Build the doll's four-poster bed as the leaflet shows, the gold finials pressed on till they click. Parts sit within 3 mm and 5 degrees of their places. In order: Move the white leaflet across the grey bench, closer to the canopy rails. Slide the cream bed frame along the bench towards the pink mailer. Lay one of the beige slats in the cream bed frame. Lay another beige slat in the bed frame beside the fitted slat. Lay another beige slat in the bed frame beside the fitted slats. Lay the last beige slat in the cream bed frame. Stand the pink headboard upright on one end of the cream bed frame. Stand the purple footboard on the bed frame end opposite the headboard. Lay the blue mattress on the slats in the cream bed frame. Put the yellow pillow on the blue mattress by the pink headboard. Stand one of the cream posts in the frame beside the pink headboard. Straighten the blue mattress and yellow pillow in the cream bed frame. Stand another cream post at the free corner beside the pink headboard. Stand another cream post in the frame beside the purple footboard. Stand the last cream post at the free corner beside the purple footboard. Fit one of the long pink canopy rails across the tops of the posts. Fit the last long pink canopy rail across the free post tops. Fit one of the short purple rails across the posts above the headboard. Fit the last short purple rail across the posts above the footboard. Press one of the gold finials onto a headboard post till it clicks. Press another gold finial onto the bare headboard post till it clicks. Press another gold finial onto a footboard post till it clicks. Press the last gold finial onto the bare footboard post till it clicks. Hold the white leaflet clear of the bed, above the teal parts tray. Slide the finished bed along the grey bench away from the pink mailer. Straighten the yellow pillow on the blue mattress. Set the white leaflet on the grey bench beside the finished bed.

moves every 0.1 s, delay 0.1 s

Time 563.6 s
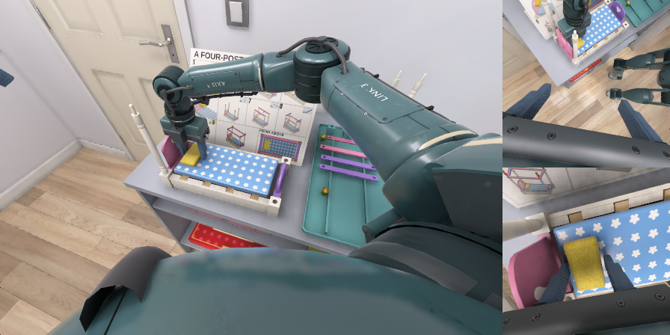C549 R454601353500600500595500469056e526532336 L406532313541589518540500408110e373509234 E473549

hold
R500490500
R502479501
R509467503501499501500
R520464505501498500497
R535470509502497500500
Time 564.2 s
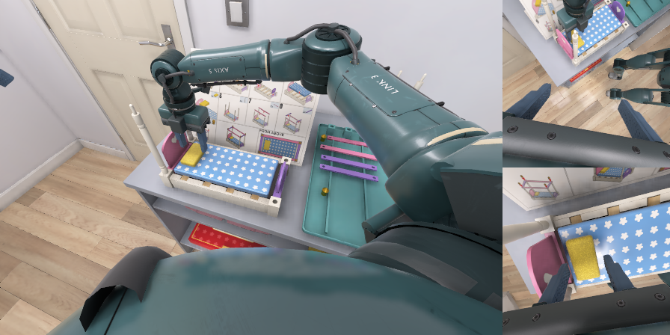C549 R459589354499600501596501471055e532526337 L406532313541589518540500408110e373509234 E473549

R545479512502495500497
R551484514502494499500
R551485514502495499500
R551485514502495499500
R550485513502495499497e545492492
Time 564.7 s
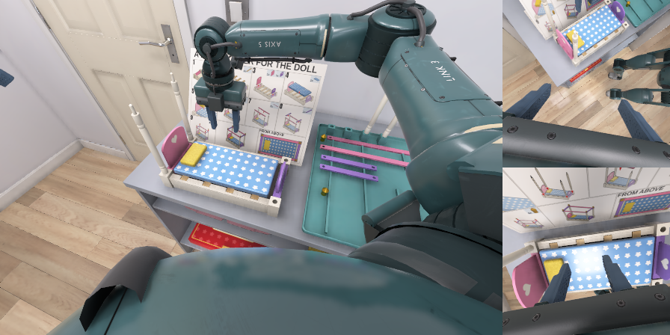C549 R485580361499600505598502480052e557521337 L406532313541589518540500408110e373509234 E473549

R551484513502495499500e544492489
R551485513503495499500
R551486514503495499500
R551485514502495500496
R551485513502495500500
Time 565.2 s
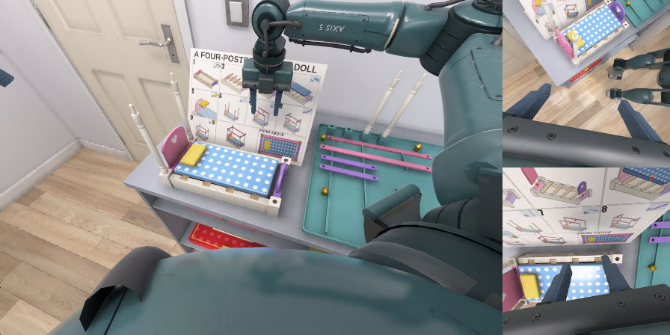C549 R512572368499599510599502489045e580520330 L406532313541589518540500408110e373509234 E473549

R551484513503495499500
R551484514503495499500
R551485514502495499497
R551486513502495499500
R550485513502495499500e523501480
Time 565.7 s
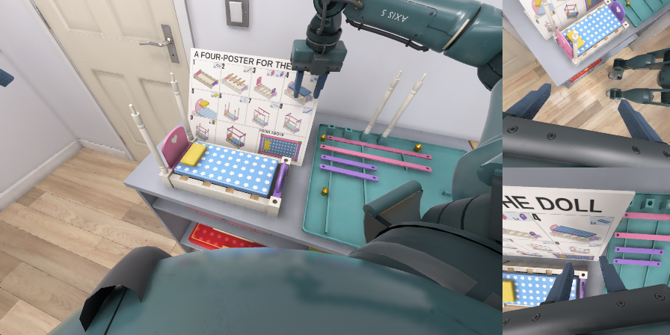C549 R536564374498599514600502498042e593522321 L406532313541589518540500408110e373509234 E473549

R551484513503495499500
R550485513503495500497
R551485513502495500500
R551485513502495499500
R550485513503495499500
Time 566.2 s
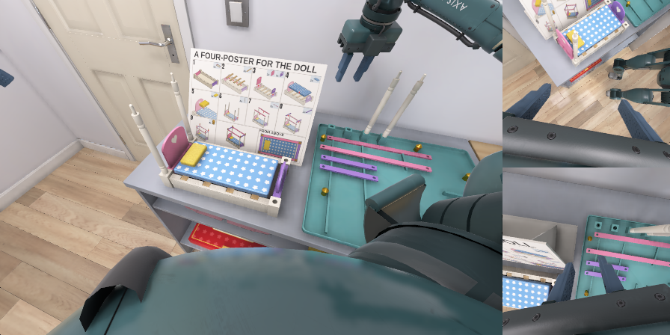C549 R563556381496598519600502508039e604524312 L406532313541589518540500408110e373509234 E473549

R550485513503495499496
R550485513503495499500
R550486513503495499500
R547488512502495500500
R543492511502495500500
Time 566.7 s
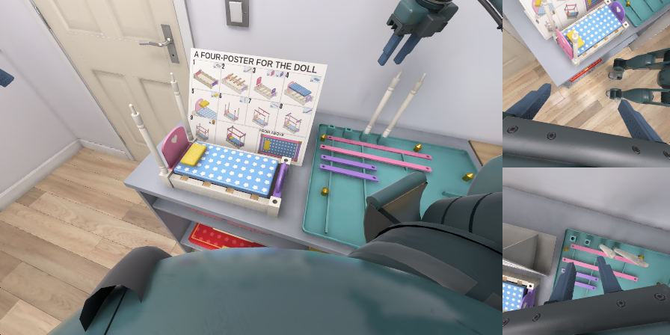C549 R593548389495597524598501518035e607525308 L406532313541589518540500408110e373509234 E473549

R527502507502497499500
R513510504
R503510502
hold
hold
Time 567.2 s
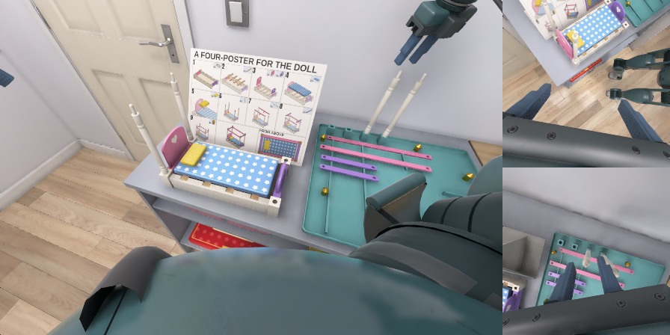C549 R600550391495597525598500521035e607525308 L406532313541589518540500408110e373509234 E473549

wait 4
R500500501
hold
hold
hold
R499508498
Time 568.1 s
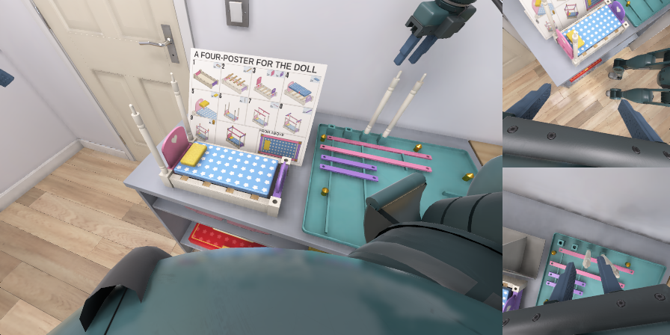C549 R600550391495597525598500521035e607525308 L406532313541589518540500408110e373509234 E473549

R498516497500500501500
R499522497
R500523499
R500525500
R500524500
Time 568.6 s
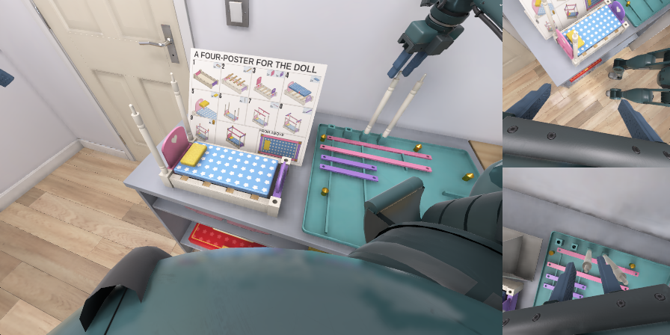C549 R599561391494597525598500521035e610528305 L406532313541589518540500408110e373509234 E473549

R500521500
R500517500
R500510500
hold
hold
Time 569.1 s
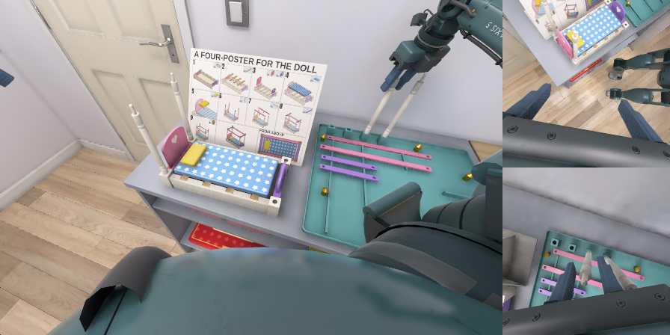C549 R599569390494597525598501521035e611530304 L406532313541589518540500408110e373509234 E473549

R500499500500499500465
hold
hold
R500500500
hold
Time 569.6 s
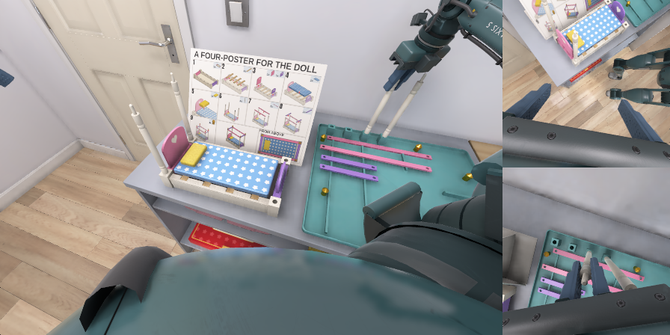C549 R599568390494597525598501522015e611530304 L406532313541589518540500408110e373509234 E473549

hold
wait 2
R500491500
R499482499
R496477497500499500500
R490479494500497500500
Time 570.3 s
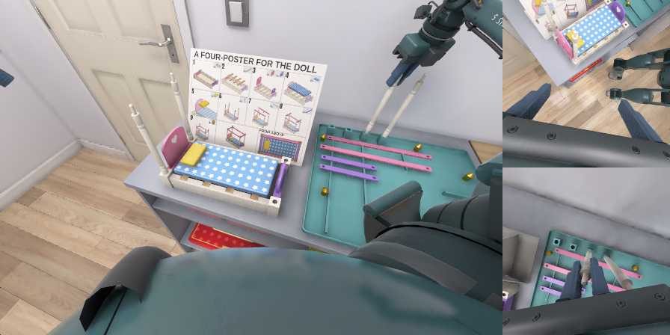C549 R599562390494597525598500522015e610529304 L406532313541589518540500408110e373509234 E473549

R478484485500493500500
R468489477500489500500
R461493472499486500500
R456495469499484501500
R455496468499484501500
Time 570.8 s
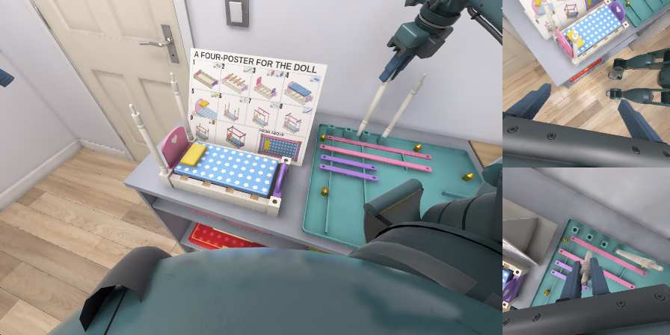C549 R582556378489597524591500542015e613530300 L406532313541589518540500408110e373509234 E473549

R454495469499483500500
R453495470499483500500
R452495472500482501500
R453495475500481501500
R452494478499481500500
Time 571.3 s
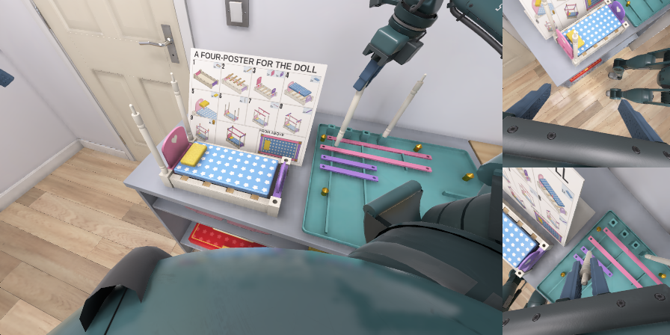C549 R557554362483597519573499568015e613530300 L406532313541589518540500408110e373509234 E473549

R453495482499481500500e489488517 Le500500499
R455495485499481500500
R457493488500481501500
R458495490500482501500
R460497492500483500500
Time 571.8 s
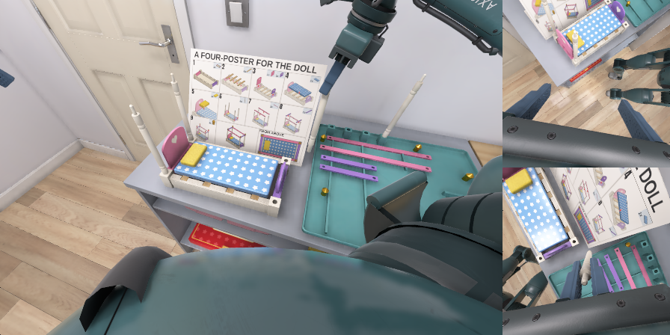C549 R536551355478597512548500588015e607525308 L406533313541589518540500408110e373509234 E473549

R464500492500484500500
R476507495500489501500
R490513498500495500500
R498510500
R499504500
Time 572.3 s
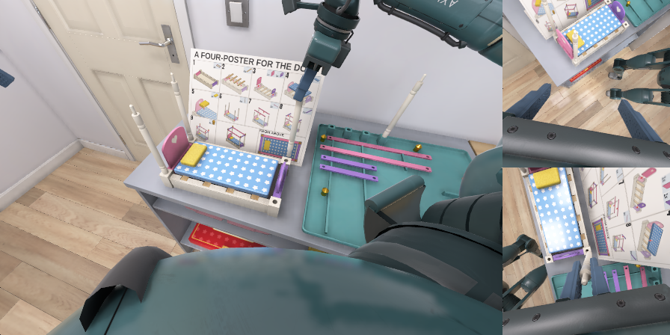C549 R523554352477597508530500595015e600522315 L406532313541589518540500408110e373509234 E473549

hold
hold
R499503497500500501500
R498505494500500502500
R499504495
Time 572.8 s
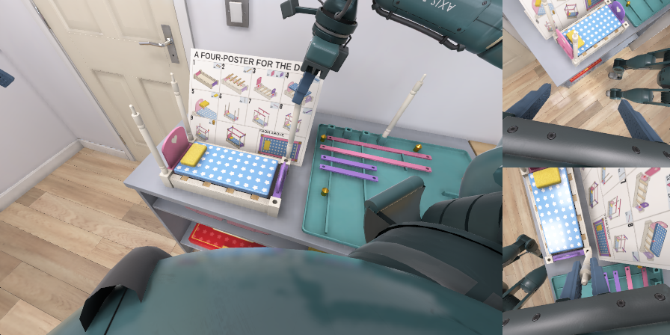C549 R522556351475597508530500595015e601523315 L406533313541589518540500408110e373509234 E473549

hold
hold
hold
R499502501
R499504501
R499506500
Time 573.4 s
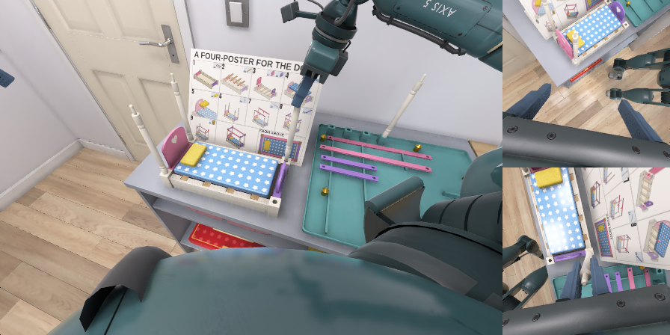C549 R522557351475596508530500595015e601523315 L406533313541589518540500408110e373509234 E473549

R500506500
hold
hold
R500500500
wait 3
R500507501
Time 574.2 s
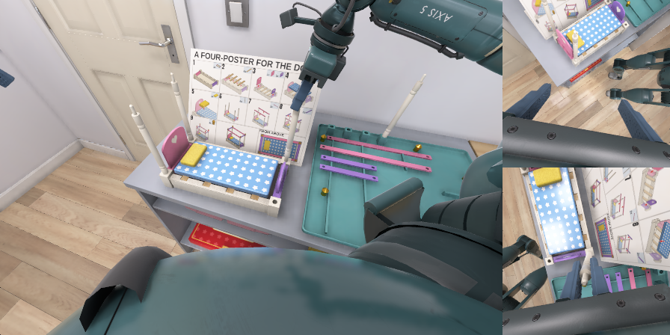C549 R522558351475597508530500595015e601523315 L406533313541589518540500408110e373509234 E473549

R500513501
R500515501
R500513501501500500500e503500497
R500508501
R500504500501500500500
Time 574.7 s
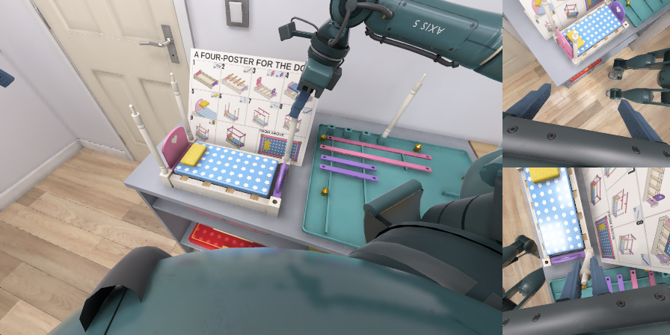C549 R522564351475596508530500595015e602524314 L406532313541589518540500408110e373509234 E473549

hold
hold
R501504501500500500516
hold
hold
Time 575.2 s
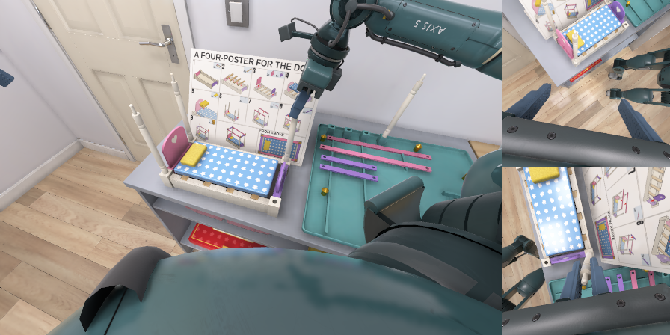C549 R522564351475596508530500595016e602524314 L406532313541589518540500408110e373509234 E473549

hold
hold
hold
hold
hold
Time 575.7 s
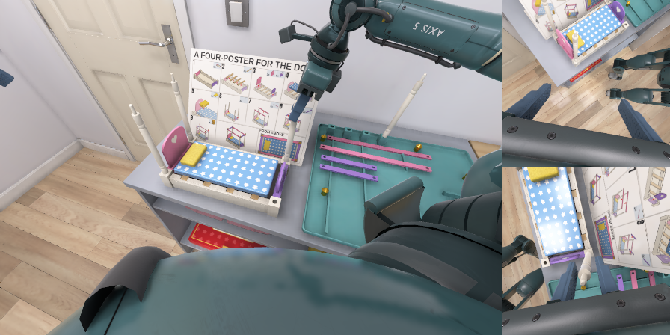C549 R522565351475596508530500595031e602524314 L406532313541589518540500408110e373509234 E473549

R500490500
R501478501
R506466503500501500500
R514461505500503500500
R530470511500505500500
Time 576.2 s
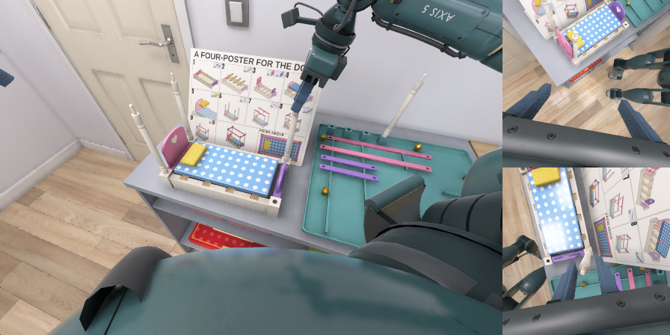C549 R524554352475596508531500595031e602522314 L406532313541589518540500408110e373509234 E473549

R544484517500507500500
R552494520500508500500
R552497520500509499500
R552499520499509499500
R552499519500509499500
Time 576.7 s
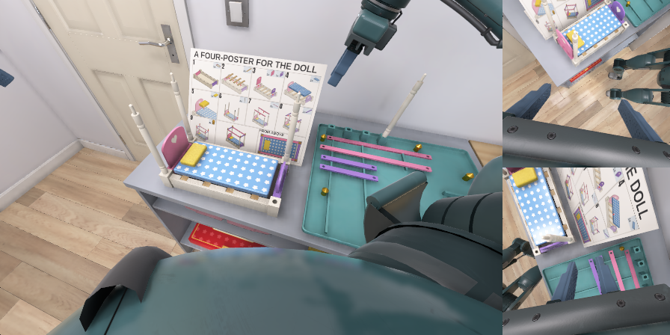C549 R548547361476596512544500590031e609526306 L406532313541589518540500408110e373509234 E473549

R552499520500509499500
R552498520500508499500
R551498520500508499500
R552498519500509500503
R552498519500509500500
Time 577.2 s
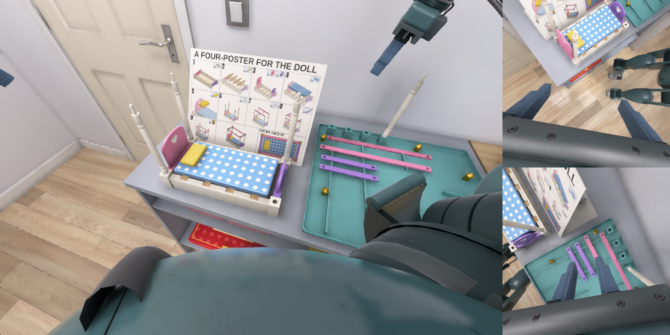C549 R573546371478597514556500583031e611528302 L406532313541589518540500408110e373509234 E473549

R552498520500509499500
R552498521500509498500
R551499520501508499500e492489509
R548500519501508499500
R543502517501507499500
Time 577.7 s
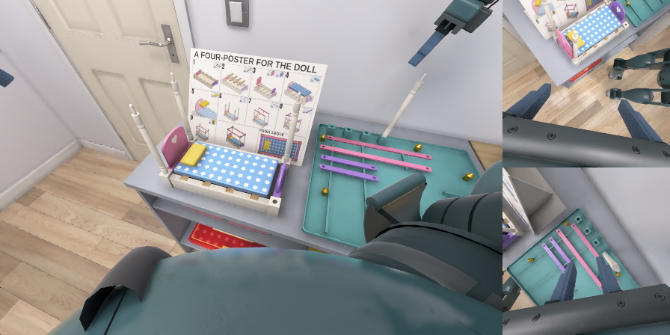C549 R604546382481597518570501572034e608525306 L406532313541589518540500408110e373509234 E473549

R528510512500505499500
R512514506
R503510502
hold
hold
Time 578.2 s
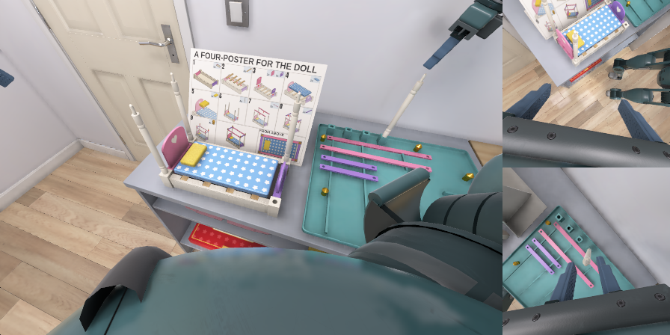C549 R614550386482597519574500567034e607524308 L406532313541589518540500408110e373509234 E473549

hold
R499508500
R499517499
R499523499
R500524499
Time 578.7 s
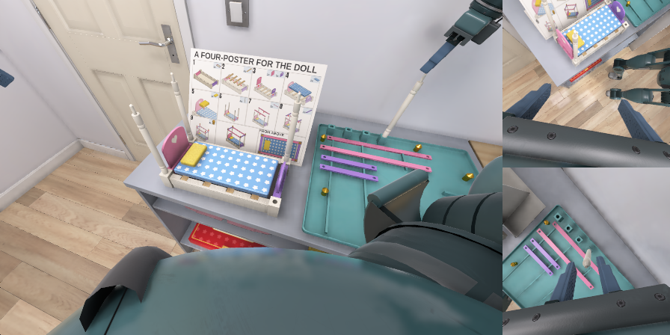C549 R614555386483597519574500567034e609526306 L406532313541589518540500408110e373509234 E473549

R500525500
R500524500501500500500
R500522500
R500518500
R500509500
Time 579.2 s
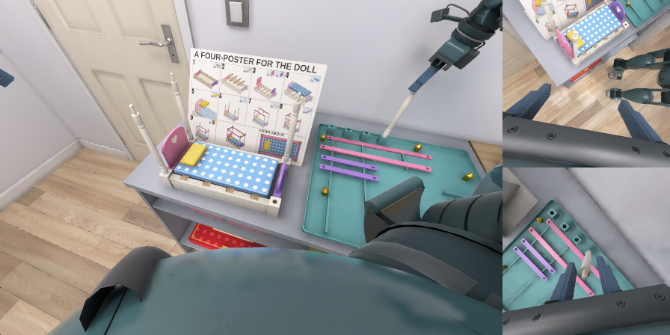C549 R613566386483597519574500567034e611529303 L406532313541589518540500408110e373509234 E473549

R500503500
hold
R500500500500500500466
hold
hold
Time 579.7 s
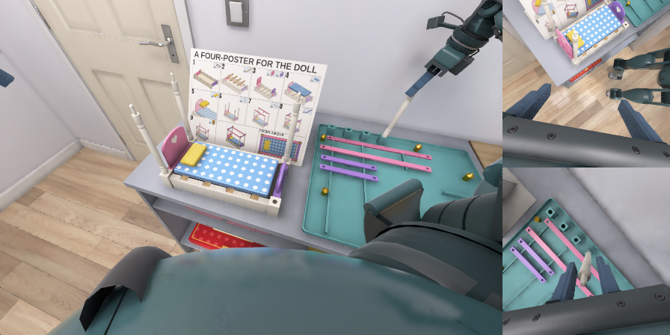C549 R613569386483597520574500567023e611530303 L406532313541589518540500408110e373509234 E473549

hold
hold
hold
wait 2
R500491500
R500482499500500500500
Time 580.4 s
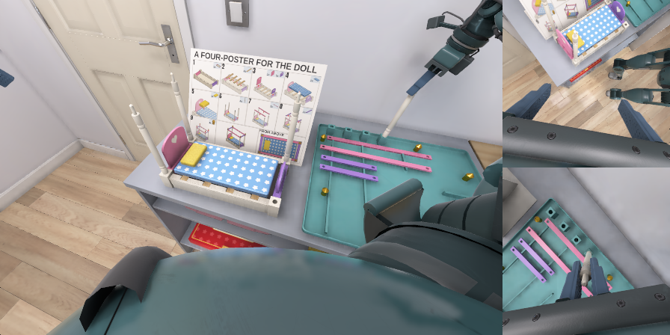C549 R613568386483597519574500567015e611530303 L406532313541589518540500408110e373509234 E473549

R496477496500499500500
R491478491500497500500
R480484480500492500500
R470491470499489501500
R464495465499486501500
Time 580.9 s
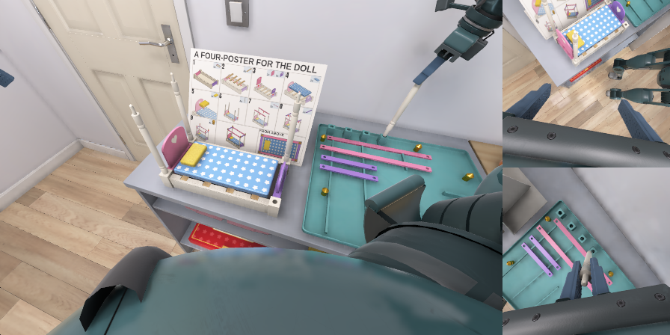C549 R609559382482597519570499571015e612530300 L406532313541589518540500408110e373509234 E473549

R461497462500485500500
R459497460500485500500
R459497460499485501500e506512483
R459497460499484501500e504512487
R459497461499484501500
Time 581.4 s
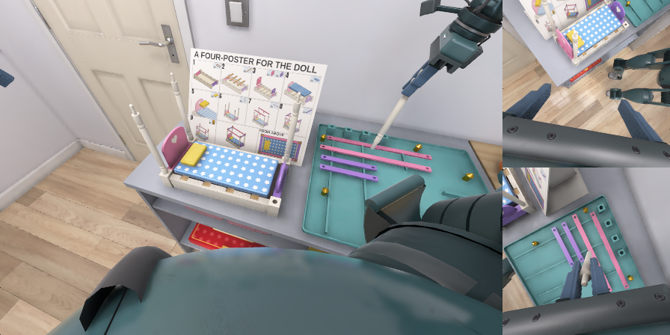C549 R586556359478597513547499588015e619537287 L406532313541589518540500408110e373509234 E473549

R459497461499484501500
R458497461499483501500
R457496463499482500500
R456496464499482500500
R455496467499481501500e495496513
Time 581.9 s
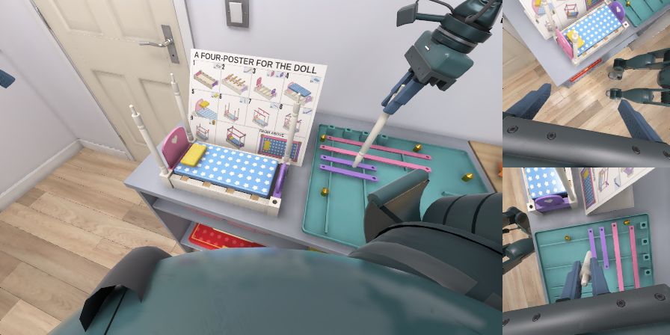C549 R565555339476597506518499598015e619538286 L406533313541589518540500408110e373509234 E473549

R456496470499481501500
R457496474499480501500
R458496477499480501500
R459496481499481501500
R461496484499481500500
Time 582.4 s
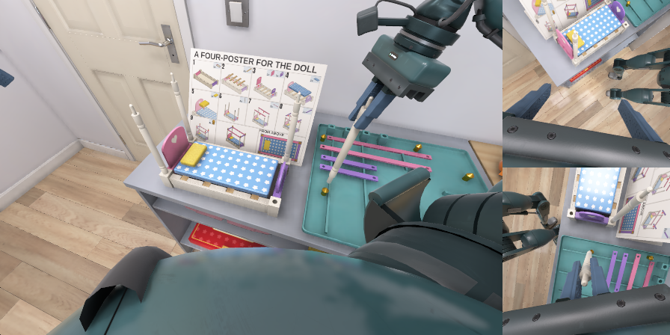C549 R542553324475597496482500598015e615532297 L406532313541589518540500408110e373509234 E473549

R462496487500480500500
R463496489500480501500
R464496490499481501500e477477527
R464496490499482501500e474478527
R466498490500482500500e474480525
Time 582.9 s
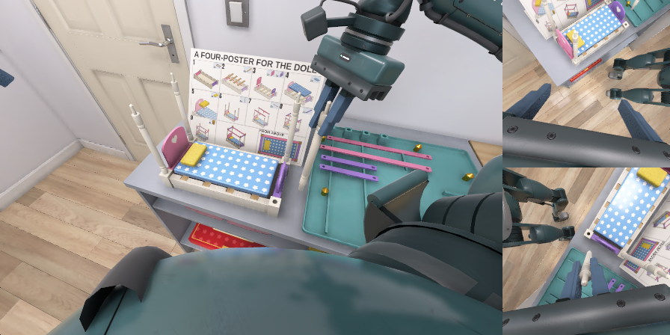C549 R525551318478597487452500588015e606523309 L406532313541589518540500408110e373509234 E473549

R470502491500484500500
R480508495500489501500
R490513498500495501500
R497510499
hold
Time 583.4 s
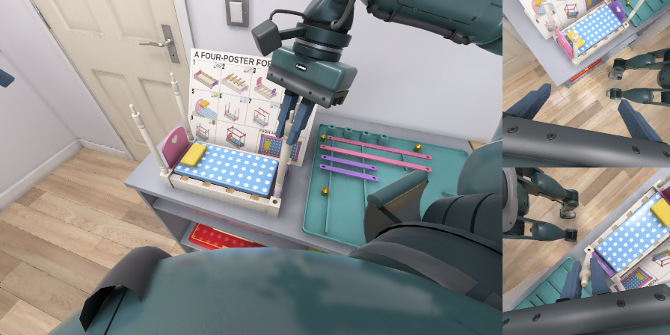C549 R512554315481597483433500574015e595517319 L406533313541589518540500408110e373509234 E473549

hold
hold
R501504499500499500500
R501508498499499501500
hold
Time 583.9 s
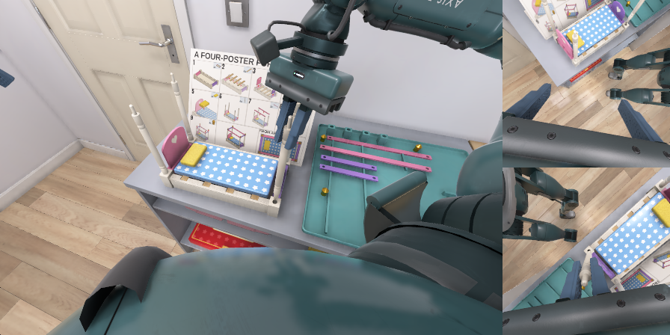C549 R512556314481596482432500574015e596518319 L406532313541589518540500408110e373509234 E473549

R500502500
hold
hold
R500502500
R500504500
R500505500
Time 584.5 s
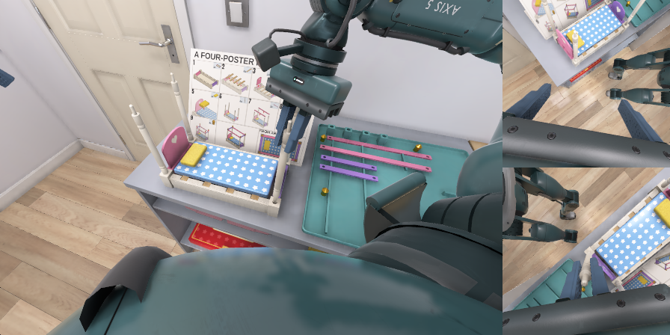C549 R512557314480596482432500574015e596518319 L406533313541589518540500408110e373509234 E473549

R500505500
hold
R500501500
hold
hold
R500507500
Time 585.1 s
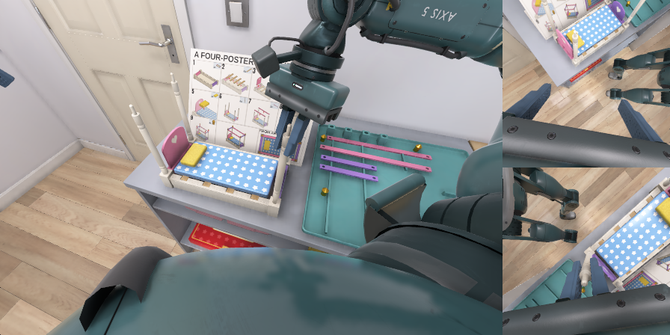C549 R512559314480596482432500574015e596519319 L406533313541589518540500408110e373509234 E473549

R500513500
R500515500
R501513500
R501508500
hold
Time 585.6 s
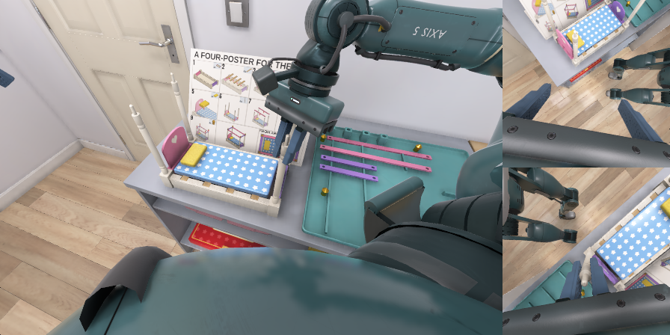C549 R512564314480596482432500574015e597521318 L406532313541589518540500408110e373509234 E473549

hold
R500504501500500499516
hold
R500503500
hold
hold
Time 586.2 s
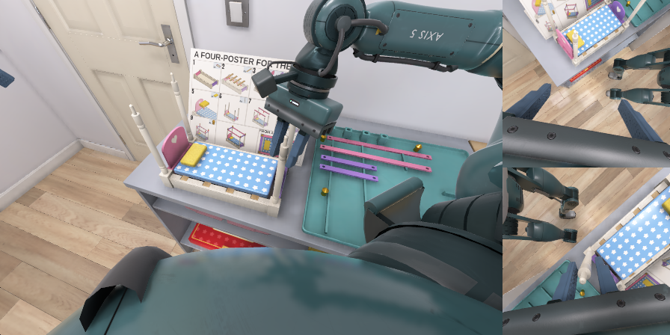C549 R512565314481596481432501574031e597521318 L406533313541589518540500408110e373509234 E473549

hold
hold
R500490500
R501478501
R509470506501503500500
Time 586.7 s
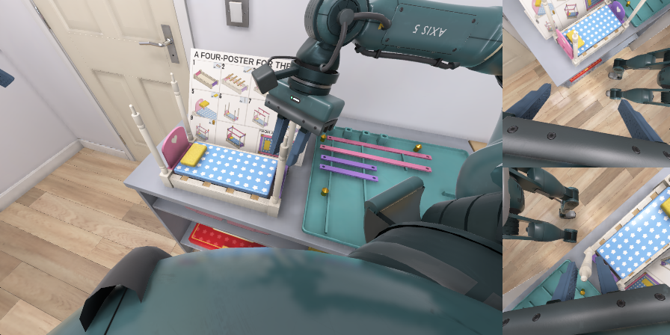C549 R512561314481596482432500574031e596520319 L406532313541589518540500408110e373509234 E473549

R518471511501507499500
R530491518500511497500
R540514523500514496500
R544526525501515496500
R545528525501515496500
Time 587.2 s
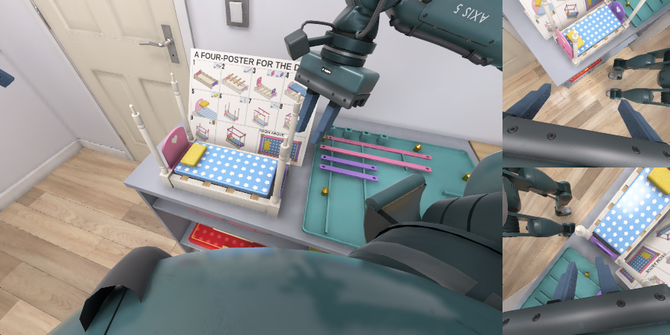C549 R528560324481597487449502586031e607526308 L406532313541589518540500408110e373509234 E473549

R543528525501515495500
R543528525501515495500
R544528526501515495500
R544528525501515496500
R544528525502514496500e509511481 Le500500501
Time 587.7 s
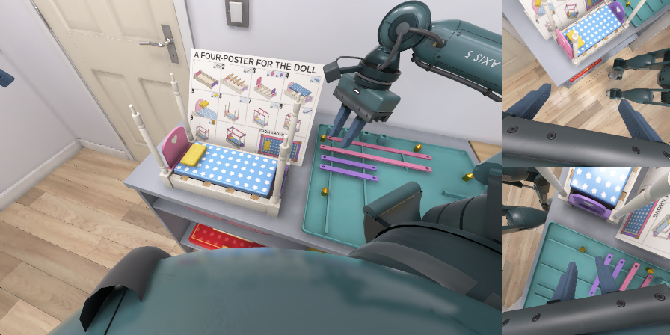C549 R549573336485599492472504596031e614532297 L406532313541589518540500408110e373509234 E473549

R543528525502514496500
R543527525501515496500
R543527524501515495500
R543527525501515495500
R543527525502515496500
